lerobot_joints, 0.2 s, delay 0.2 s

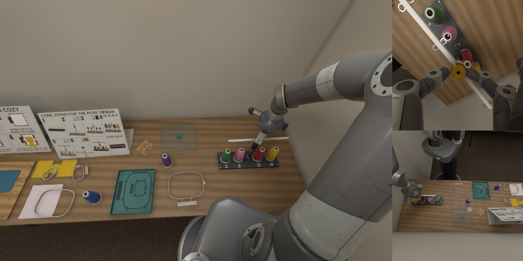R joints 4 27 17 119 -24 42 21, 518 90 270, 0 0 -100, 99 -17 0, 30, tips 0 -27 175, 30 108 169, 0 27 178, -30 104 172. Torso joints 906. Base. Head 26 57. Camera 3 187 981, 49 24 -84, 44 -90 0
{"j1.pos": 4.0, "j2.pos": 26.7, "j3.pos": 17.4, "j4.pos": 118.6, "j5.pos": -23.7, "j6.pos": 42.1, "j7.pos": 21.0, "grip.pos": 20, "thumb_x.pos": 0.0, "thumb_y.pos": -26.7, "thumb_z.pos": 174.9, "index_x.pos": 30.3, "index_y.pos": 107.7, "index_z.pos": 169.3, "middle_x.pos": 0.0, "middle_y.pos": 26.6, "middle_z.pos": 177.7, "ring_x.pos": -30.3, "ring_y.pos": 104.4, "ring_z.pos": 172.2, "t1.pos": 905.7, "forward.pos": 0.0, "left.pos": 0.0, "turn_left.pos": 0.0, "pan.pos": 25.8, "tilt.pos": 57.3}

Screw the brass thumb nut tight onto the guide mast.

{"j1.pos": 12.6, "j2.pos": 28.5, "j3.pos": 27.5, "j4.pos": 118.4, "j5.pos": -32.0, "j6.pos": 43.7, "j7.pos": -20.4, "grip.pos": 24, "thumb_x.pos": 0.0, "thumb_y.pos": -30.9, "thumb_z.pos": 174.9, "index_x.pos": 30.3, "index_y.pos": 120.6, "index_z.pos": 160.1, "middle_x.pos": 0.0, "middle_y.pos": 28.9, "middle_z.pos": 177.7, "ring_x.pos": -30.3, "ring_y.pos": 120.7, "ring_z.pos": 160.9, "t1.pos": 905.7, "forward.pos": 0.2, "left.pos": 0.0, "turn_left.pos": 0.0, "pan.pos": 25.8, "tilt.pos": 57.3}
